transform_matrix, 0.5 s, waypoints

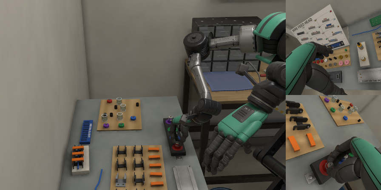R 422 -239 47, 7 -2 -100, 22 -97 3, 8, tips 14 35 124, 24 59 126, 6 58 125, -10 42 59, -22 41 54. L 564 192 321, 0 0 -100, -100 0 0, 96, tips 15 12 123, 21 -106 124, 4 -106 125, -13 -107 122, -28 -104 102. Base. Camera 1029 693 827, -39 -79 -47, -90 44 0
right matrix: 0.972 0.224 0.067 0.422 0.225 -0.974 -0.020 -0.239 0.060 0.035 -0.998 0.047; gripper: 0.008; thumb: 0.014 0.035 0.124; index: 0.024 0.059 0.126; middle: 0.006 0.058 0.125; ring: -0.010 0.042 0.059; little: -0.022 0.041 0.054
left matrix: 0.000 -1.000 -0.002 0.564 -1.000 0.000 -0.002 0.192 0.002 0.002 -1.000 0.321; gripper: 0.096; thumb: 0.015 0.012 0.123; index: 0.021 -0.106 0.124; middle: 0.004 -0.106 0.125; ring: -0.013 -0.107 0.122; little: -0.028 -0.104 0.102
base: 0.000 0.000 0.000

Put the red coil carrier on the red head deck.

right matrix: 0.974 0.215 0.066 0.422 0.217 -0.976 -0.021 -0.239 0.060 0.034 -0.998 0.048; gripper: 0.011; thumb: 0.014 0.034 0.124; index: 0.024 0.061 0.126; middle: 0.006 0.060 0.125
left matrix: -0.001 -1.000 -0.002 0.564 -1.000 0.001 -0.002 0.192 0.002 0.002 -1.000 0.321
